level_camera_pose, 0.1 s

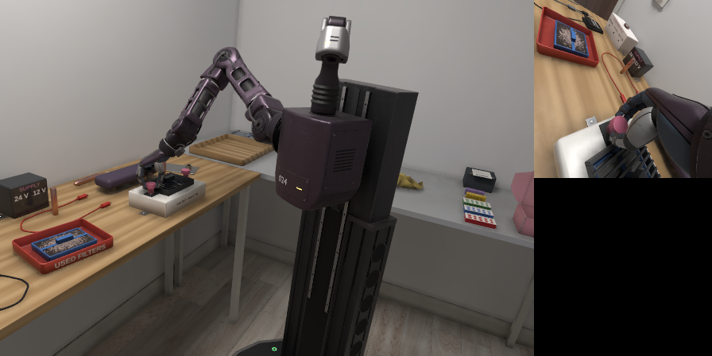R -316 454 1094, 0 100 0, -99 0 -16, 22, tips 12 20 104, 20 55 106, 5 55 105, -8 34 48, -18 34 44. Base. Camera 543, 4 34 94, 99 -11 0
R421613523500600500401500484022t500500500i500500500m500500500r500500500l500500500 B500500500

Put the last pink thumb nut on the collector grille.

R421614523500600500400500494008t502517495i498489497m500491497
